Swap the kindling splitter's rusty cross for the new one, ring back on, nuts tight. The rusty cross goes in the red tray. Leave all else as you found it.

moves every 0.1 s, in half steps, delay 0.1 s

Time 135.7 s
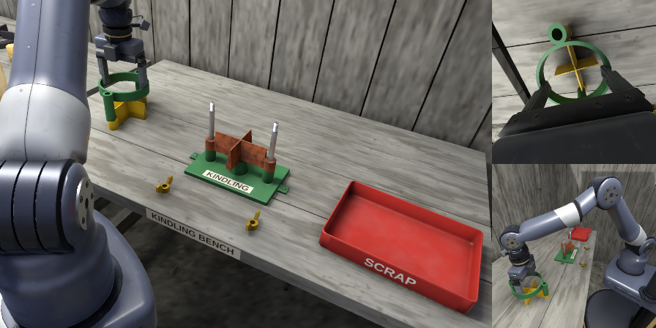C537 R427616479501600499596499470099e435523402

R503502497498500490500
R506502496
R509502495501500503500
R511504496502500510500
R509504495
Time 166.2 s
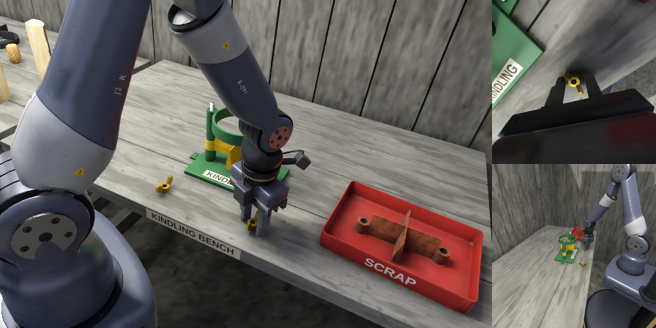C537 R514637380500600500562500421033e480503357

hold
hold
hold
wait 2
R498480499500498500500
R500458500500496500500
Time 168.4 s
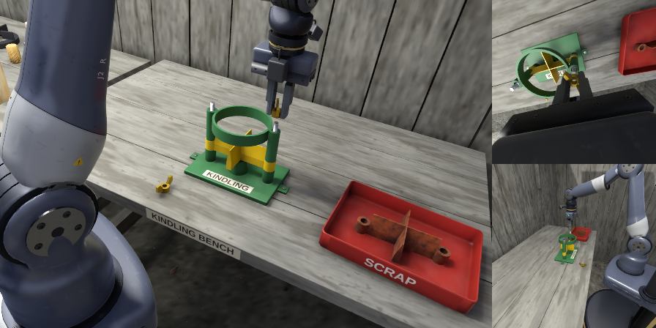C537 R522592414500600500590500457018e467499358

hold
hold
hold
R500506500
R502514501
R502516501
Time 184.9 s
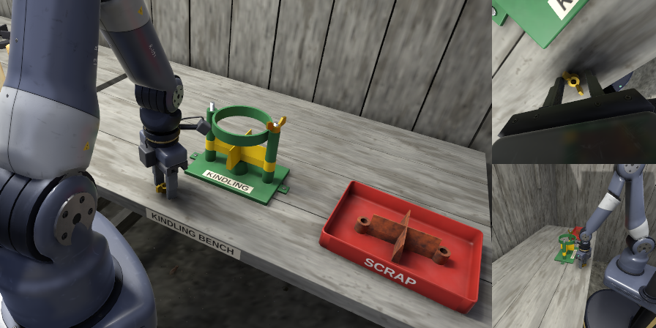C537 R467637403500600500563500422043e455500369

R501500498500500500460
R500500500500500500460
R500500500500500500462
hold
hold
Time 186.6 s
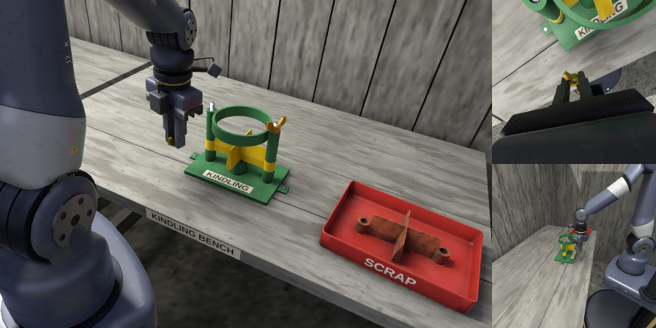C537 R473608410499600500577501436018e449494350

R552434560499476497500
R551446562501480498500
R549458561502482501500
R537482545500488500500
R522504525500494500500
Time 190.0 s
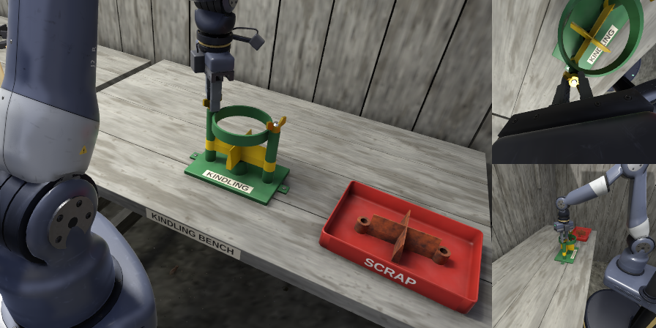C537 R489599430500600500527500404018e457498364

R498506499502566501500
hold
hold
hold
R497506501502500501529
hold
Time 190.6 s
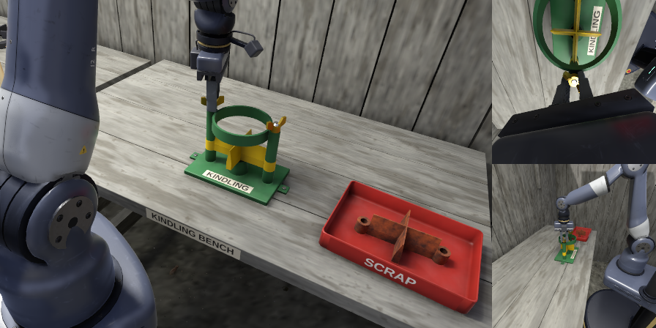C537 R489599430501600500489500401018e457498364

hold
hold
hold
hold
R513496490500496500500
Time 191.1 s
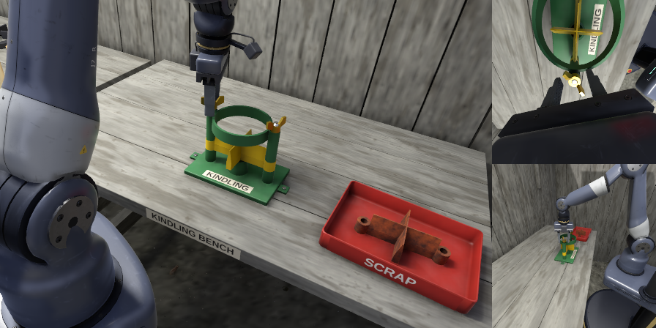C537 R489600431500600500489500401047e457499364

R536492479500488500500
R540490463500482500500
R526490450500480500500
R500492450500480500500
R477496459498480499500
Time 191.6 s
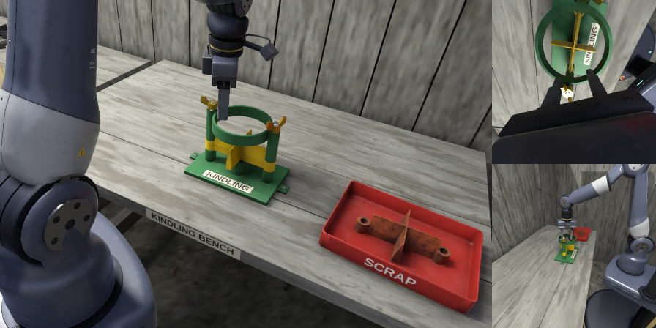C537 R495599424500600501501501400048e458497360

R465498471498480499500
R458500486500480500500
R459500504500480500500
R465500526500480500500
R484498541500480500500
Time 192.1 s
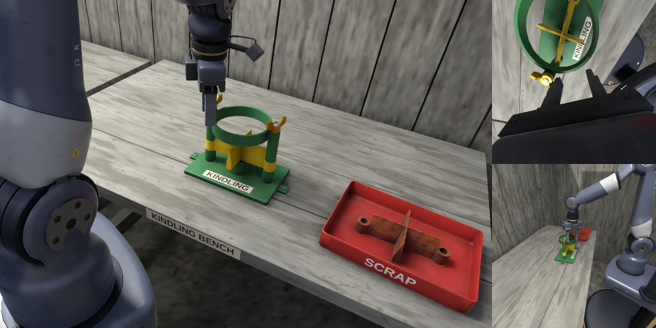C537 R487598418500600500520500402047e453495354

R505498548500480500500
R526500544502480501500
R541500531502480501500
R551498514500480500500
R554498496500480500500
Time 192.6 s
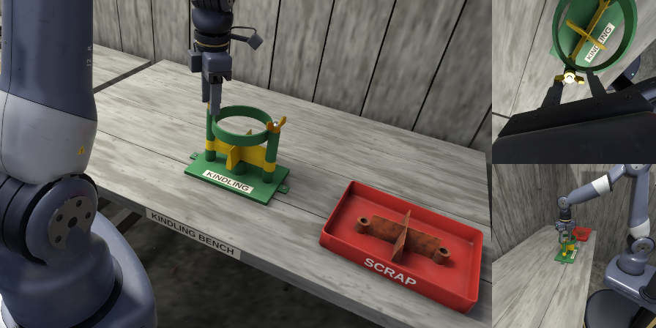C537 R489598429500600500538500408047e457498362

R544500476500482500500
R529500458501480498500
R508500453501480498500
R483500460500480500500
R466498472500480500500
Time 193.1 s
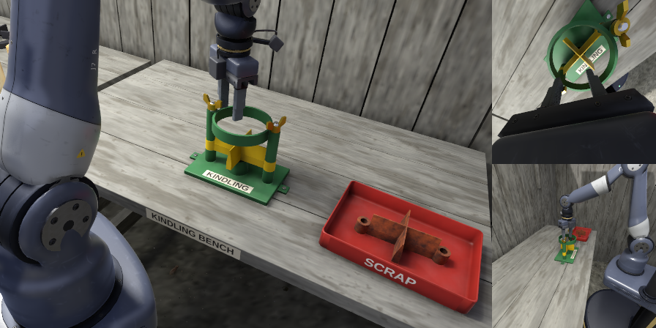C537 R498598423500600500555500416048e459497360

R458498481500480500500
R456500500500480500500
R463500525500480500500
R480500541499480502500
R502498549499480502500
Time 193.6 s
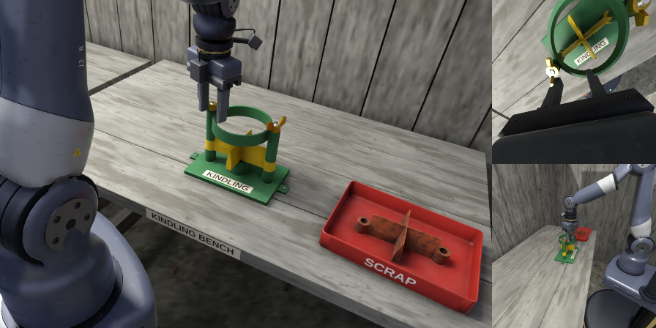C537 R488598423500600500571500430047e455496358

R525498548500480500500
R536500542501480498500
R546500525502480501500
R550498500502480501500
R543498477501482498500
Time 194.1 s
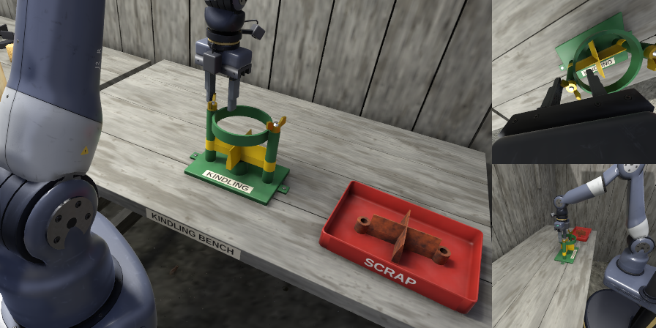C537 R495598433500600500582500443048e460500366

R524500460501482498500
R505500454500480500500
R489498456500480500500
R473498466500480500500
R460500482500480500500
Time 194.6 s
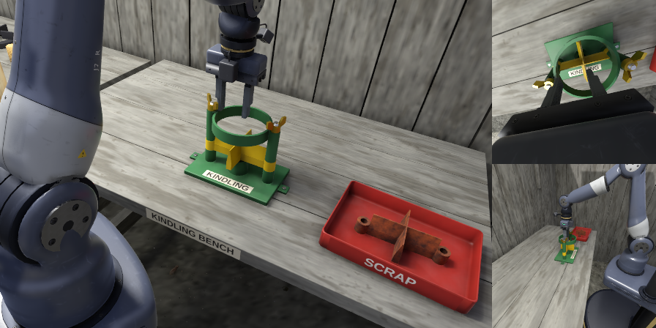C537 R500598424500600500591500459047e460498361

R456500505500480500500
R460500526498480499500
R475498541500480500500
R493498551500480500500
R513500550500480500500
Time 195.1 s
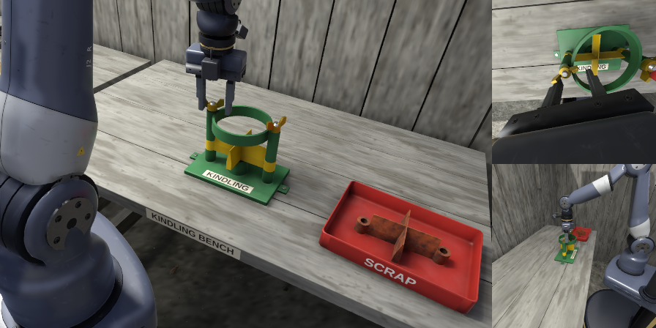C537 R490598428500600500598500479047e457498363

R531500544502480501500
R543498526502480501500
R547498503500480500500
R541498481500480500500
R524500465500480500500
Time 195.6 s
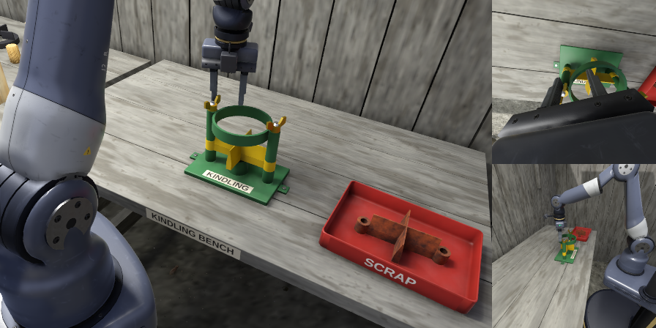C537 R498598436500600500600500497048e462502369

R507500455501482498500
R492500453501480498500
R476498461500480500500
R457498479500480500500
R453500503500480500500
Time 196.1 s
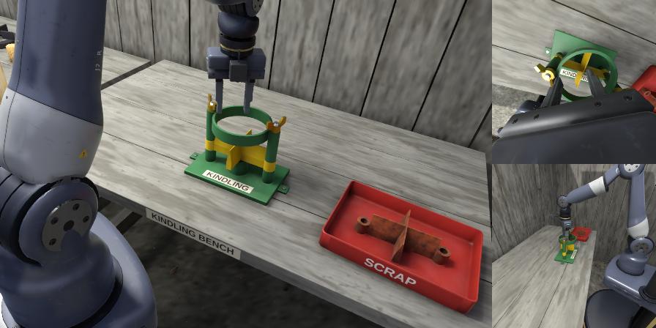C537 R499599426500600500599500516047e460499362

R459500528500480500500
R472498544499480502500
R481498553499480502500
R490502533500484500500
R492508492
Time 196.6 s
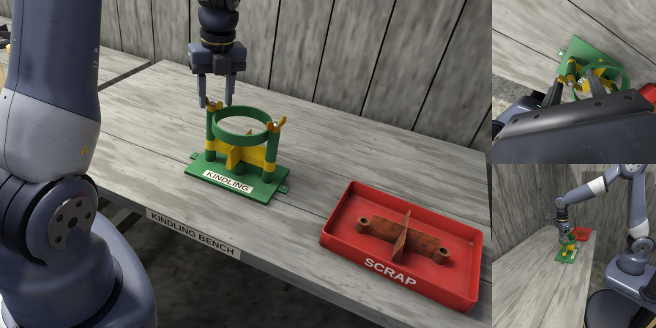C537 R490599434500600500594500534048e458500366

R496508470
R498506475
R499504487
hold
R500500496
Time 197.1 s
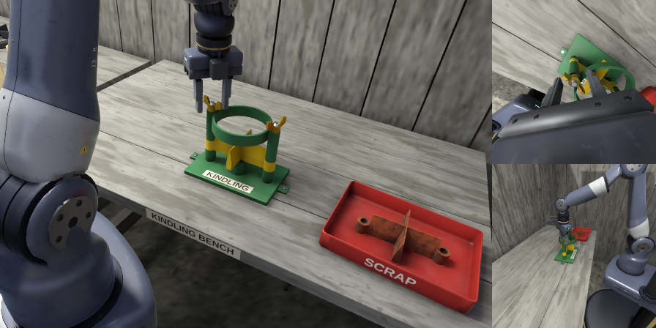C537 R489601431500600500593500537047e457499364

hold
hold
R501500498500500500460
R501500498500500500460
R501498498500500500460
R499500497500500500462
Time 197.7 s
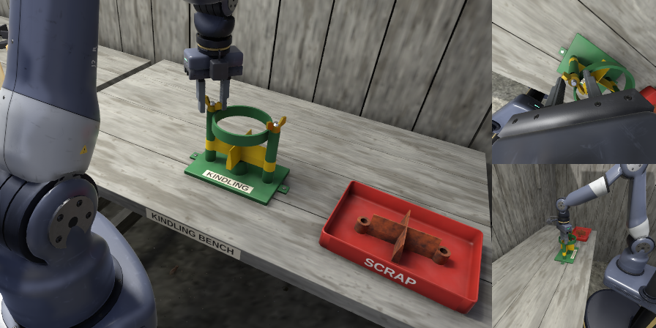C537 R489601430500600500593500537028e457499364

hold
hold
hold
hold
R498500499500522500500
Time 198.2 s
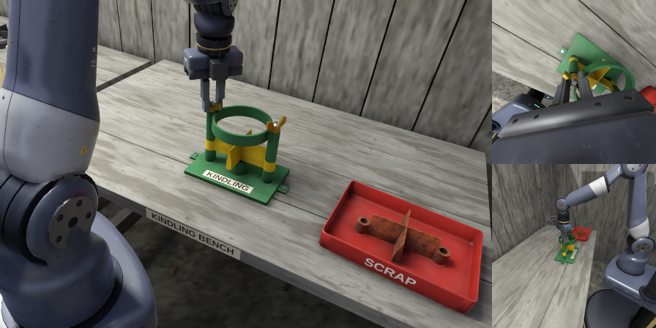C537 R489601430500600500593500537019e457499364

R498500499502562501500
R498500499502590501500
R498500499501598503500
R498500499501600503500
R498500499502600501500
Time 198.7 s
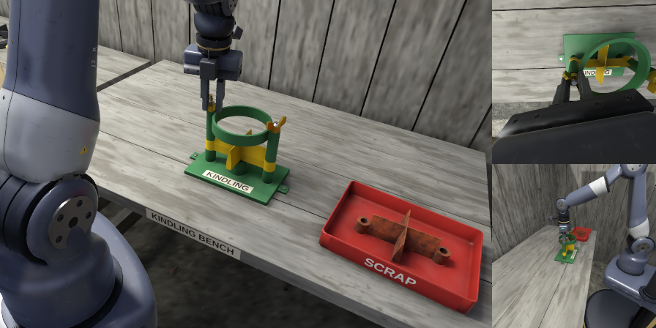C537 R489601430500600500596500471019e457499364

R498500499502598501500
R498500499502600501500
R498500499501602503500
R498500499501600503500
R498500499502602501500
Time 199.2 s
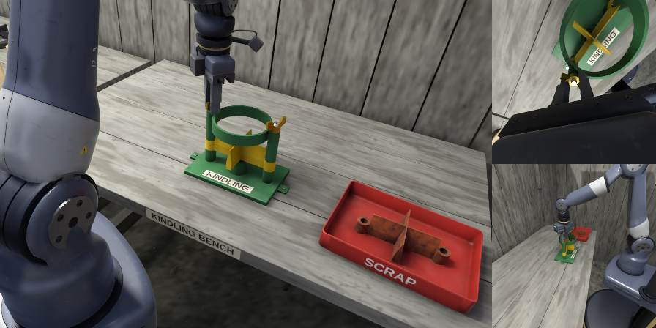C537 R489601430500600500534500406020e457499364

R498500499502604501500
R498500499502588501500
R498500499500552500500
hold
hold
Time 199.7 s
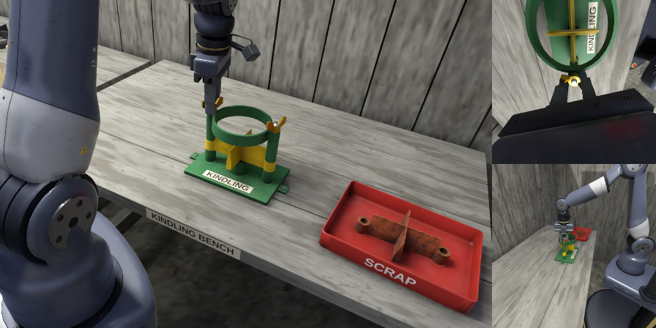C537 R489601430501600500478500403025e457499364

R498500499501516503521
hold
hold
hold
hold
